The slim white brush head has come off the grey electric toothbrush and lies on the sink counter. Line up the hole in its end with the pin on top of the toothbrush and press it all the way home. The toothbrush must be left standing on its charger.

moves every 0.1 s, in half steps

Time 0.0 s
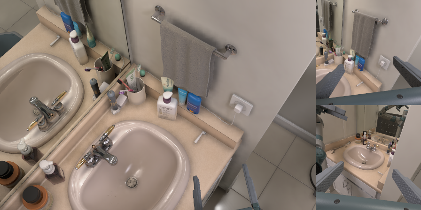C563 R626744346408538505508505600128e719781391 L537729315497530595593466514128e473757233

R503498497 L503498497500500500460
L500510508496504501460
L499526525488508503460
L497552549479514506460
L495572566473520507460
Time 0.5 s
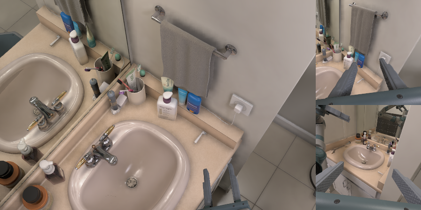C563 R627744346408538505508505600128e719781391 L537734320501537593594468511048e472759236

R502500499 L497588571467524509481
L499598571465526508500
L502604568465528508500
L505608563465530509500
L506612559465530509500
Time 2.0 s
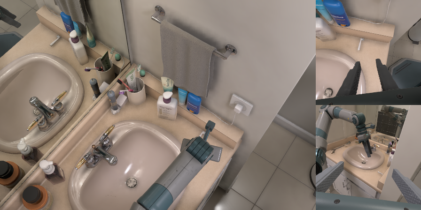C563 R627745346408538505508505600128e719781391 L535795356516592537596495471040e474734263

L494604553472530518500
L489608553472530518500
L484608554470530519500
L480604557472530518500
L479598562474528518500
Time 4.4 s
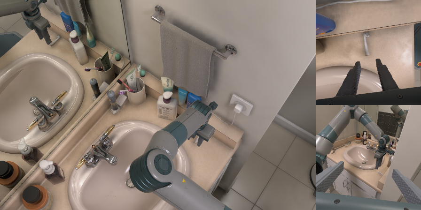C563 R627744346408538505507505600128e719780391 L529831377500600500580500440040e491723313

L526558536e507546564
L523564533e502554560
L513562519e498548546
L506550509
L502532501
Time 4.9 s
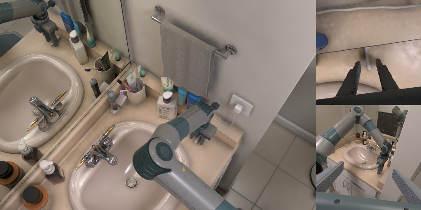C563 R627745346408538505508505600128e719780391 L533844383500600499580500440040e492731324

hold
hold
hold
hold
L502498499500500500460
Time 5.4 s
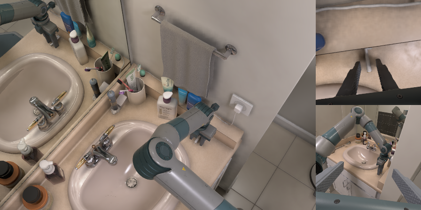C563 R627745346408538505508505600128e719780391 L533846383500600500580500440040e492732325

hold
hold
L501498498
L501494496
L495478483504502499500
L484456471512504497500
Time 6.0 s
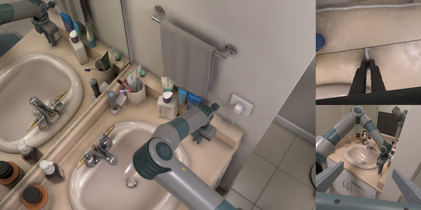C563 R627745346408538505508505600128e719780391 L533845383500600499580500440010e492732324

L461438465523506492500
L441426466531508485500
L425428477537508482500
L420434489540510481500
L419440499540508481500
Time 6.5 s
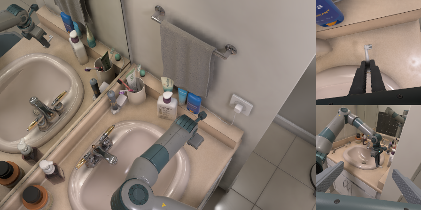C563 R627744346408538505507505600128e719780391 L521831378511597521577505436010e474739293

L419442507542508480500
L421444513542506478500
L419446516541506476500
L418448520541504474500
L417448523541502474500
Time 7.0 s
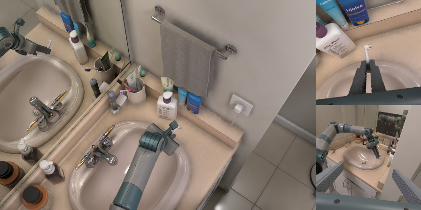C563 R626744346408538505507505600128e719781391 L506821380526585545575512435010e464771266

L416446527541500474500
L415446529538498473500e505596474
L412446534538494473500e506566484
L411446539538492471500e506548490
L408444542538490471500e504534499
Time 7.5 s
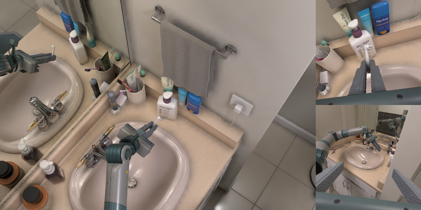C563 R626745346408538505507505600128e719781391 L488810386541563566578514439010e465792260

L405444547538488471500e502522508
L404444551536484472500e500508515
L403448553536480472500e498500517
L413454553531480475500
L422462548525480479500
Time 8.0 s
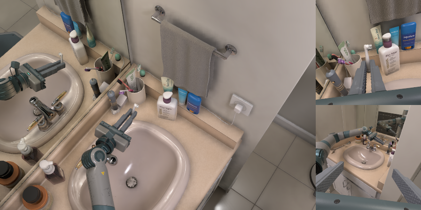C563 R626745346408538505508505600128e719781391 L468800397544534583586510450010e465794262

L430464546522480482500
L429468552522478484500
L428472561522474484500
L427478574524472483500
L430486585524468483500
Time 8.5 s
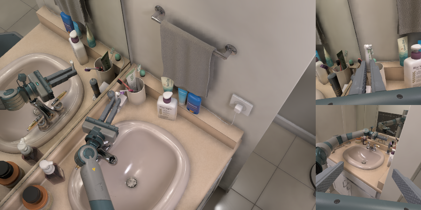C563 R626744346408538505508505600128e719781391 L450793410532512594594505467010e466801272

L444496586521470486500
L466506573516476489500
L485510550511482493500
hold
hold
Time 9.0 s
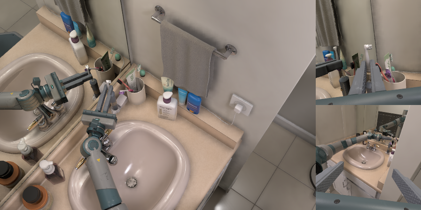C563 R627745346408538505508505600128e719780391 L443794424519500598598500481010e469811283

L502498499
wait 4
L503496497
hold
L503496497
hold
hold
L502502499
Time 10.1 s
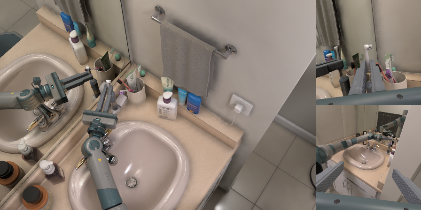C563 R626745346408538505507505600128e719780391 L442794424517500599599500483010e469811283

L502506499
L502506501
L502504499
hold
L501498498
hold
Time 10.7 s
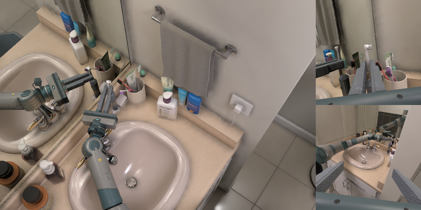C563 R626745346408538505508505600128e719780391 L442796424517500598598500483010e469812283

hold
L502500499
L502502499
L502504499
L501504498
L503504497
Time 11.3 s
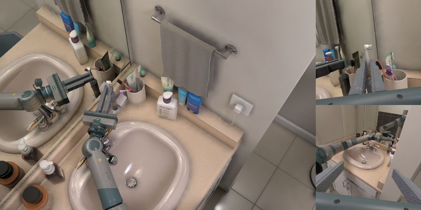C563 R626745346408538505508505600128e719780391 L442797425517500598598500483010e469813284

L503504497
hold
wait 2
L501500498
L501494498
L501490498
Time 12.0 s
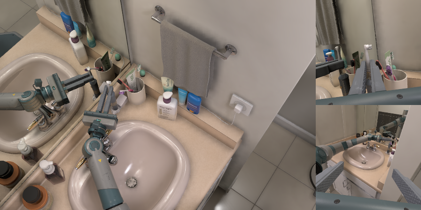C563 R626745346408538505508505600128e719781391 L442797425517499599599500483010e470813284

L503488497
L503486497
hold
hold
hold
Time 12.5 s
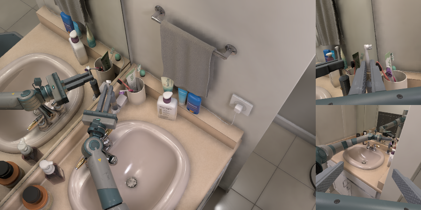C563 R626745346408538505508505600128e719780391 L442795424517500598598500483010e469812284

hold
L504500499
L504502499
L504506499
L501506498
L501506498
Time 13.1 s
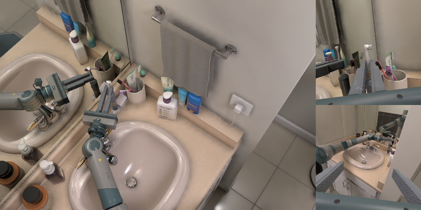C563 R626745346408538505508505600128e719780391 L442797425517500598598500483010e469813284

L501506498
hold
hold
hold
hold
L503504497
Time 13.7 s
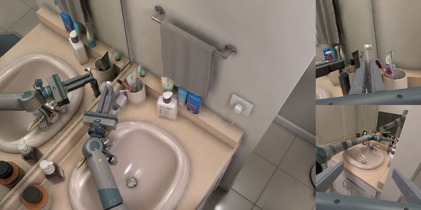C563 R626745346408538505508505600128e719780391 L442798425517500598598500483010e470813284

L503510497
L503516497
L502520499
L502524499
L502522499
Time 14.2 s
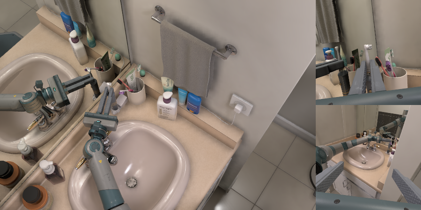C563 R627745346408538505508505600128e719781391 L442800424517499599599500483010e470815284

L504526499
L504528499
hold
hold
L502512501
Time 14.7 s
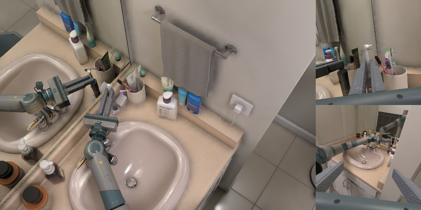C563 R627744346408538505507505600128e719781391 L442801424517498599599500483010e471817284

L502506501
L502502501
L504498499
hold
hold
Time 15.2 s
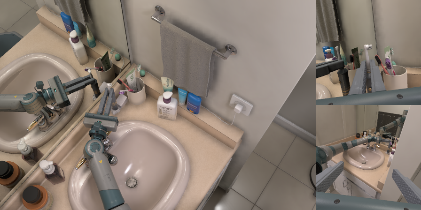C563 R626745346408538505508505600128e719781391 L442801425517499599599500483010e470816284

hold
L503498497498500501518
hold
hold
hold
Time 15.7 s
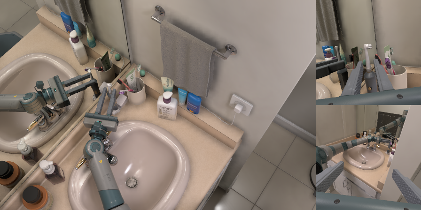C563 R626745346408538505508505600128e719780391 L442802424517500599599500483028e470815284

L500492485
L496486464
L492476446492500502500
L492464440480500503500
L495456445469502506500
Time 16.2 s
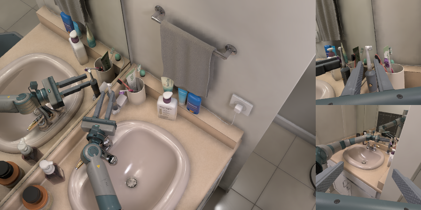C563 R626744346408538505507505600128e719780391 L441799418517504598599500483028e468809276

L500454452460502507500
L497456457456502508500
L495458458456500508500
L493462460460500507500
L493468467467498507500
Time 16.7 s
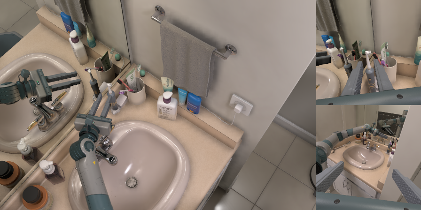C563 R627745346408538505508505600128e719781391 L440790409517533593598500482028e464789272

L496476476474498505500
L498486486
hold
hold
hold
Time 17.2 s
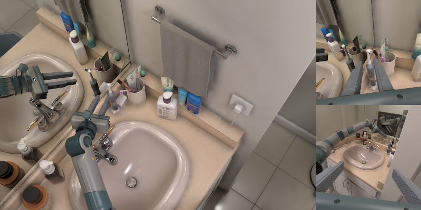C563 R626745346408538505507505600128e719781391 L439788407516543589598500483028e464788275

hold
hold
hold
hold
hold
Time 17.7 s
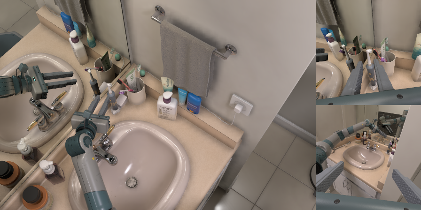C563 R626745346408538505507505600128e719781391 L439788407516543589598500483028e464788275

L504496499
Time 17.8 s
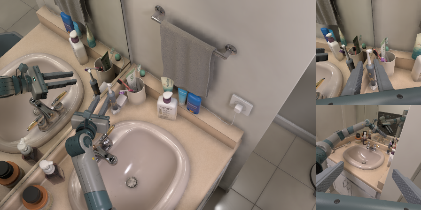C563 R626745346408538505508505600128e719781391 L439788407516543589598500483028e464788275

done
